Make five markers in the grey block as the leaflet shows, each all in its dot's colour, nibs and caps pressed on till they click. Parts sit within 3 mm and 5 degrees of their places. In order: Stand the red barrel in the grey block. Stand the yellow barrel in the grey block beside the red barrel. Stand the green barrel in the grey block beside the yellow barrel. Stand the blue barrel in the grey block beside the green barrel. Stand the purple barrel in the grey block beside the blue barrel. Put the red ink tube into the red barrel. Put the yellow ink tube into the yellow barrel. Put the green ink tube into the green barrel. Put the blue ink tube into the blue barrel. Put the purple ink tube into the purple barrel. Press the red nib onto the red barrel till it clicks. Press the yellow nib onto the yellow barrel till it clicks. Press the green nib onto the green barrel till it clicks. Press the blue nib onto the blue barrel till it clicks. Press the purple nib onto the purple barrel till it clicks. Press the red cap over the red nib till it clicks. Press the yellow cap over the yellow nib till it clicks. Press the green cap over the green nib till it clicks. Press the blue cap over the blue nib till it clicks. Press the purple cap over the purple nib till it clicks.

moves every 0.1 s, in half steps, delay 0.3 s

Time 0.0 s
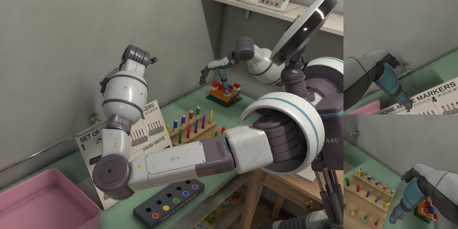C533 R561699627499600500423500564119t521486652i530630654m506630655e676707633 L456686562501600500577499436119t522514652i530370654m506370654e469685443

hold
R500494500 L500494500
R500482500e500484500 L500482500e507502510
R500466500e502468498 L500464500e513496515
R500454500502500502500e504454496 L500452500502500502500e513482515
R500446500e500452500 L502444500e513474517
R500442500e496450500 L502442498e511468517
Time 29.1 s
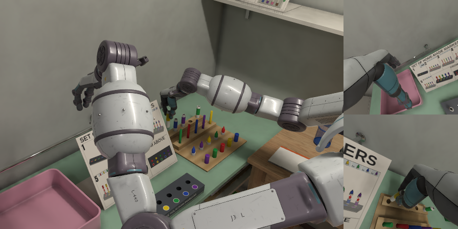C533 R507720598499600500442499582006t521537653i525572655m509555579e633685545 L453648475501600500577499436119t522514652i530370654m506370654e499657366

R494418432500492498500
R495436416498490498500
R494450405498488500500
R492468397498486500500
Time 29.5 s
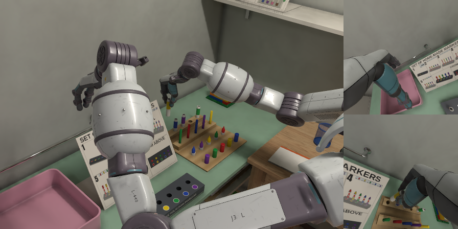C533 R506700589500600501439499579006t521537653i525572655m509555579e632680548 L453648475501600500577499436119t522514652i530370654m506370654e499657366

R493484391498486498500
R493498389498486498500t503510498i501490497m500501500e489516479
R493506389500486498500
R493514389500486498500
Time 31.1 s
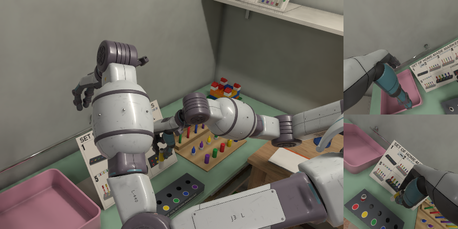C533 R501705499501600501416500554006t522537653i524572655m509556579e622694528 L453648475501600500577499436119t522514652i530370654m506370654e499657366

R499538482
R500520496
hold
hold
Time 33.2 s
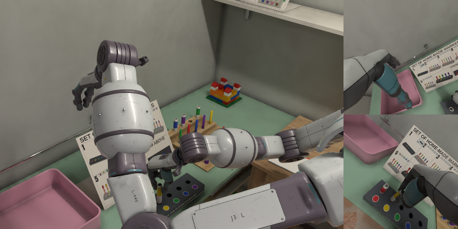C533 R500733486501600500416501554006t522537653i524572655m509556579e626704518 L453648475501600500577499436119t522514652i530370654m506370654e498657366

R500518500
R500526500
R500530500
R500528500
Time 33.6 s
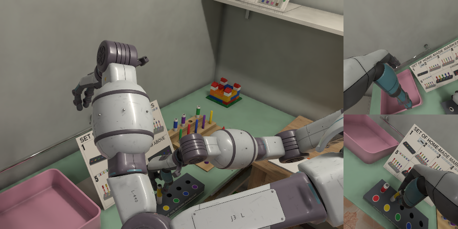C533 R500735486501600500416501554006t522537653i524572655m509556579e627704518 L453648475501600500577499436119t522514652i530370654m506370654e498657366

R500520500
R500510500
hold
hold
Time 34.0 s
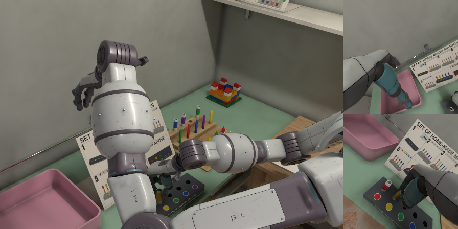C533 R500740486501600500416501554006t522537653i524572655m509556579e628706517 L453648475501600500577499436119t522514652i530370654m506370654e498657366

hold
R500502500t501505499i501495498
Rt501500500i500499500
Rt500499500i500501500
hold
R500500500t500499500i500501500
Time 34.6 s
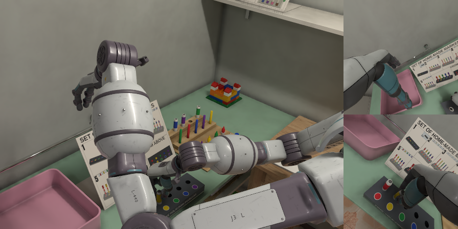C533 R500742486501600500416501554007t522537653i524572655m509556579e629706516 L453648475501600500577499436119t522514652i530370654m506370654e498657366

R500496500t500499500i500501500
R500484500t500495500i499505500m500500501
R500470502t500492500i499511499m500501504
R501454508t500490500i498513499m500499508e491484517
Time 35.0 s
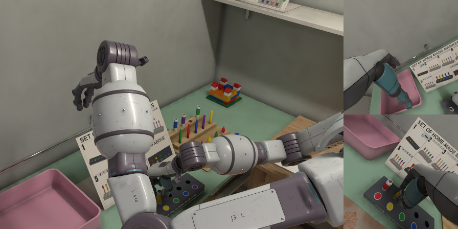C533 R500742486501600500416501554009t522535653i524574656m509556579e629706516 L453648475501600500577499436119t522514652i530370654m506370654e498657366

R505444520t500489500i499513499m500498510
R515452553t500493500i499508500
R525472584500502500500t500497500m500500503
R530484602500504500500t500501500m500500503e543484553
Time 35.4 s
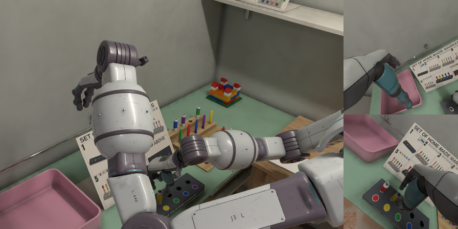C533 R501734487501600500416501554024t522526653i523585655m509555585e628704518 L453648475501600500577499436119t522514652i530370654m506370654e498657366

R530488602500506500500t500502500e543482553
R530490602500506500500t500503500e543482547
R530496600500508498500m500500501e544484541
R530496602500510500500e542484539
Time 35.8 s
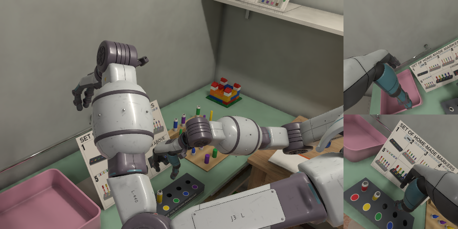C533 R506728506501600500417500556030t522522653i522591655m509554591e634701527 L453648475501600500577499436119t522514652i530370654m506370654e499657366

R530498600500510500500e542484537
R530500602500510500500e540484535
R528496602500510500500e538482532
R530498600500510500500e536482528
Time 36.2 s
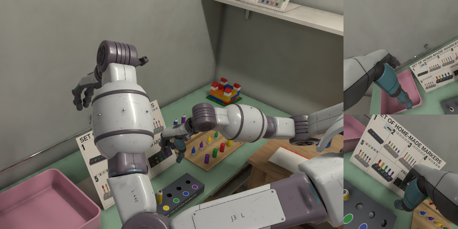C533 R513726528501600500421501561028t522524653i522591655m509554592e643697537 L453648475501600500577499436119t522514652i530370654m506370654e499657366

R530498602502512500500e534482526
R530498602502512500500e532482526
R532500600502512500500e530482526
R530500600500512500500e529482524
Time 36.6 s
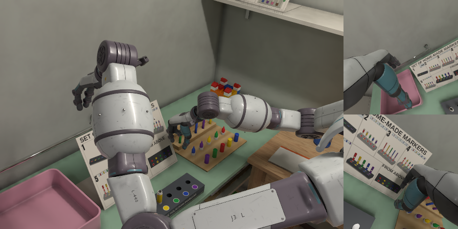C533 R519726550501600499426501567028t522524653i522591655m509554592e652693544 L453648475501600500577499436119t522514652i530370654m506370654e499657366

R528498602500512502500e525480522
R530498602502512500500
R530500600502510500500
R530500600500508500500
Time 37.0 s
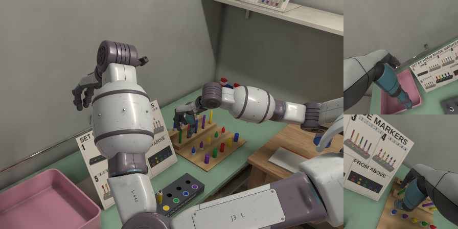C533 R526726572501600499432501573028t522525653i522591655m509554592e658689549 L453648475501600500577499436119t522514652i530370654m506370654e499657366

R530500602500508502500
R530500602502508502500
R532502602502508500500e511476521
R530502600502506500500e507474520
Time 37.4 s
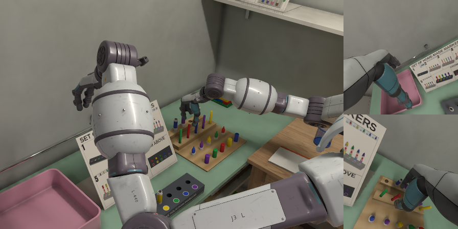C533 R532725594501600499437501578028t522525653i522591655m509554592e662685554 L453648475501600500577499436119t522514652i530370654m506370654e499657366

R530500602502504500500e503476518
R530502600e499476516
R530504600e493476516
R526506592e489478513
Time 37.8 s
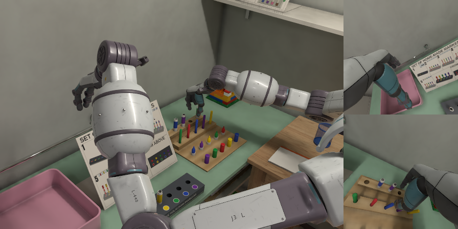C533 R539726617500600500441500581028t522525653i522591655m509554592e664680558 L453648475501600500577499436119t522514652i530370654m506370654e499657366

R523510580
R515516553
R506520526
R502516506
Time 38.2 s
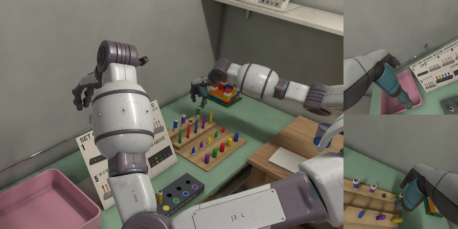C533 R545727638500600500442501581028t522525653i522591655m509554592e663675561 L453648475501600500577499436119t522514652i530370654m506370654e499657366

hold
R500498500500502500500
hold
hold
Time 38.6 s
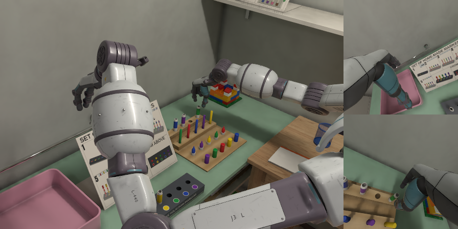C533 R547730644500600500442500581028t522525653i522591655m509554592e661674561 L453648475501600500577499436119t522514652i530370654m506370654e499657366

R500510500t500501500i500498500
R498520500t500505500i501495500
R500532500
R500538500i500495500
